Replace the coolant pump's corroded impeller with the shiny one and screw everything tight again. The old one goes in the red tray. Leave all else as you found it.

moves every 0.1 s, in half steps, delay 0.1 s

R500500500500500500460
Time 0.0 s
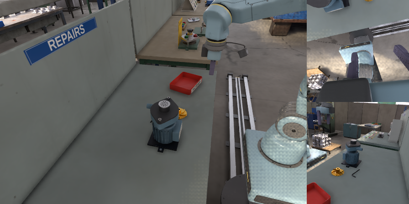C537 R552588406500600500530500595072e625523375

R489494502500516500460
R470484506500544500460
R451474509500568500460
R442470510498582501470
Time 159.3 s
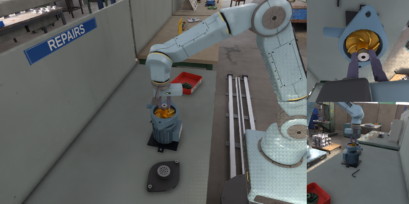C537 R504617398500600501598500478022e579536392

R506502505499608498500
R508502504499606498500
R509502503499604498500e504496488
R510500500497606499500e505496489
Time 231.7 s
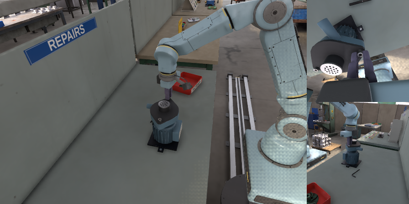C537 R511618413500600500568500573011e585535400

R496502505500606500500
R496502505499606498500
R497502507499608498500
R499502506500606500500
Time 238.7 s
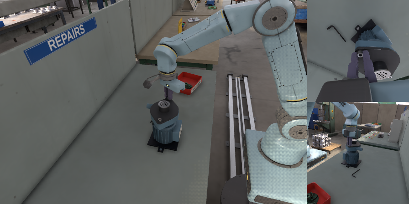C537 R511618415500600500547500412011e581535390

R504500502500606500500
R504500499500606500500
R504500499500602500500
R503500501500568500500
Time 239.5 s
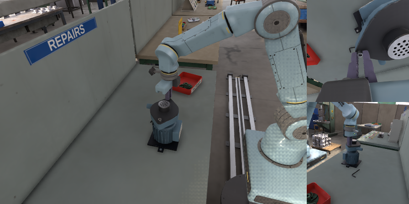C537 R513618415500600500449500414010e581534386

R499500503500492500509
R497500507500456500500
R497500507500416500500
R495500506500398500500
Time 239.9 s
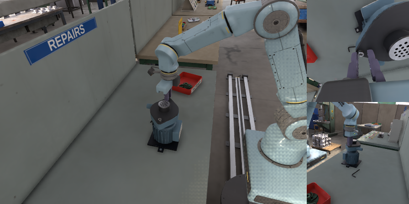C537 R512618416500600500469500405020e581535388

R492500503500396500500
R492500498500394500500
R492500496500390500500e502502525
R491500494500390500500
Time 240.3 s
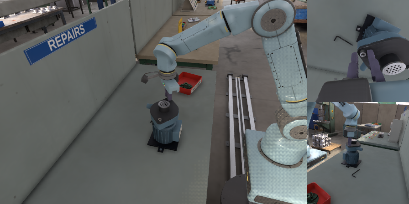C537 R511618416500600500547500412020e581535392

R494502495500392500500
R496502491500392500500
R497500492500390500500
R499500491501392502500
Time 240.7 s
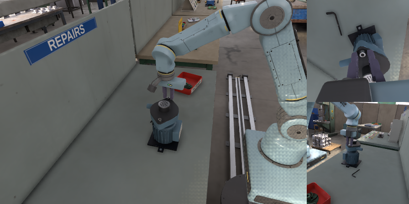C537 R510618415500600500597500476020e581536396

R500500490499392503500
R503500491500390500500
R504500492500390500500
R505500494500392500500
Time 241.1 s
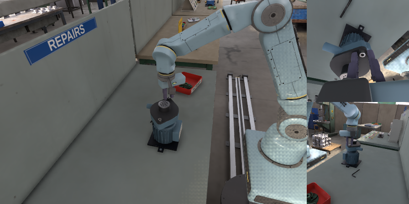C537 R510618413500600500583500555020e583535399

R507500496501394502500e513500523
R508500494501396502500
R511498498501396502500
R509498499500396500500
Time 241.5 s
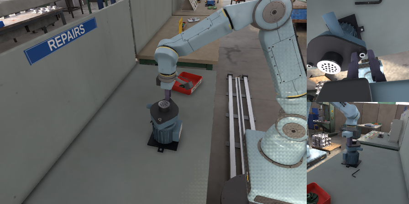C537 R512618412500600500518500598020e586535403

R508500502500396500500
R508502504501394502500
R508500504501396502500
R506500505500398500500
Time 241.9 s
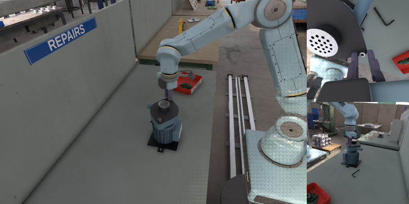C537 R513618412500600500442500582020e588536408

R504500507500396500500
R501500509499396503500e507510536
R498500508499408503480
R497500507500444500500
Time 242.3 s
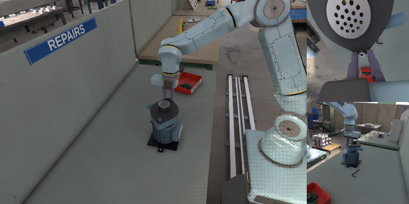C537 R514618413500600500401500517020e590538414

R496500501
hold
hold
hold
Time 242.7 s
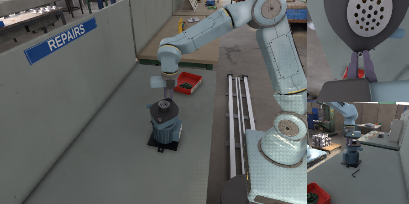C537 R513618414500600500400500501010e589538415

hold
R501500497500544500500
R499500496499586498500
R499500496499600498500
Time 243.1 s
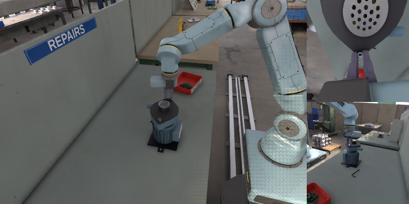C537 R513618414500600500403500524010e589537412

R497500495500602500500
R495500496501602497500
R495500496501602497500
R494500499500602500500e493498483
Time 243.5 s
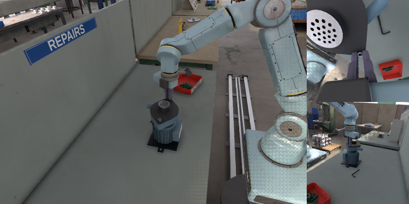C537 R513618413500600500448500585010e587536406

R494500499500602500500
R493500500500602500500
R494502502499602498500
R494502502499602498500
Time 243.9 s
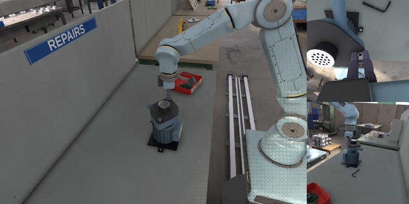C537 R512618413500600500523500597010e585535402

R493502504499602498500
R495502506499602498500
R496502505500604500500
R497502507500602500500e495500489
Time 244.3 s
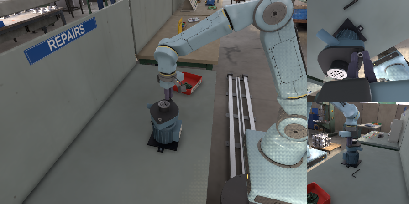C537 R511618413500600500585500553010e584535398

R497502507499600498500
R500502507499594498500
R500502507502584499500
R501502504502564499500
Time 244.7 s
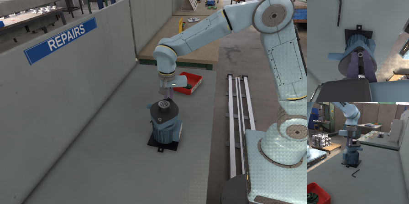C537 R511618414500600500598500482010e582535395

R501502504500548500500
R501502504500540500500
R501502504500538500500
R501502504500530500500
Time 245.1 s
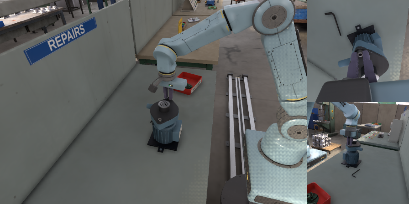C537 R511618414500600500586500448010e582535393

R500500500500496500500
R500500500500484500500
hold
hold
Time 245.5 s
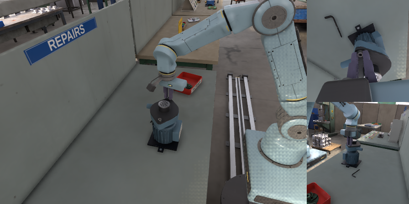C537 R511618414500600500585500447010e582535393

hold
R500500500500508500500
R500500500500518500500
R500500500500524500500
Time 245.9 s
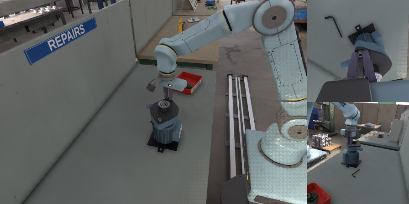C537 R511618415500600500583500444010e582535393

R500500500500526500500
R501500502500526500500
R501500502500524500500
hold
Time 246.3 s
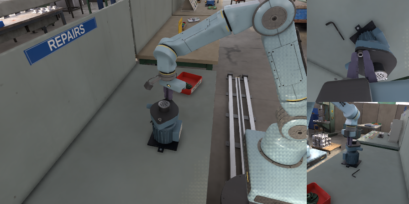C537 R511618415500600500570500429011e582535392

R500500500500506500500
hold
hold
R500500500500500500519
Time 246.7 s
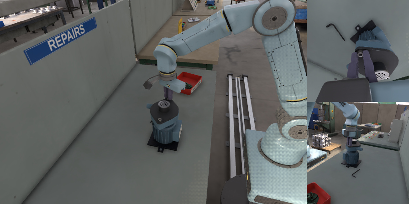C537 R511618415500600500569500427011e582535392

R498498501
R493482504500492500500
R492464506500478500500
R502444499500454500500
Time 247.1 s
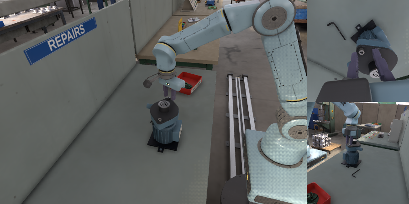C537 R510616415500600500572500431030e582535392

R517434489500430500540
R537442480500412500540
R550456474501404502535
R556466472501402502500
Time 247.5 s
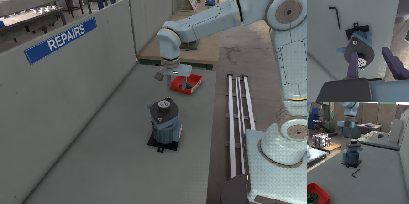C537 R517602412500600500599500488062e592530390

R559470472502404499500
R559472472502406499500
R561472473500406500500
R555476477500418500500
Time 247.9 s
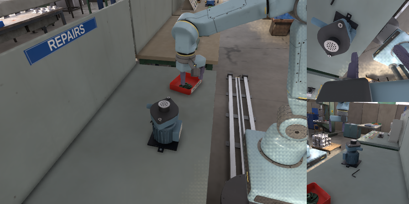C537 R530596406499600500582500557071e606526385

R541482482500438500500
R524490489500464500500
R509496496499486498500
hold
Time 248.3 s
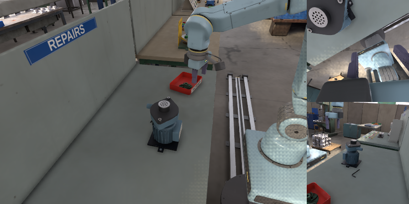C537 R536593403500600500560500580071e613525382

hold
hold
hold
hold
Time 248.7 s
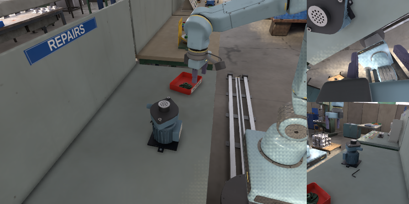C537 R536593403500600500560500580071e612525382

hold
hold
hold
hold
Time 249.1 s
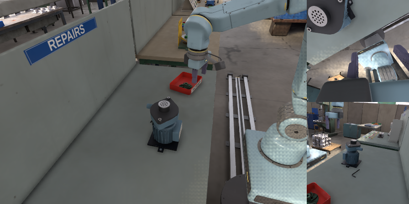C537 R536593403500600500561500580071e612525382

done
